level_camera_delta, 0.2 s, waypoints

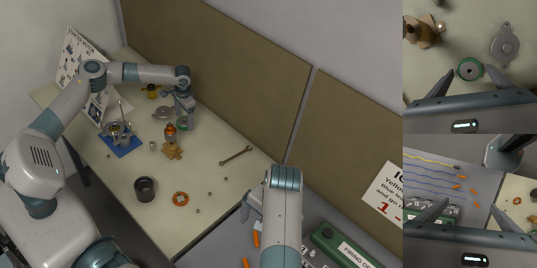R 174 886 405, 0 100 0, -72 0 69, 128. L -69 1175 1085, 0 100 0, -53 0 85, 99. Base. Camera 1202, 0 76 65, 100 -1 0

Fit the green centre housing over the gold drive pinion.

R500500500 L500509499500500500500 B500500500
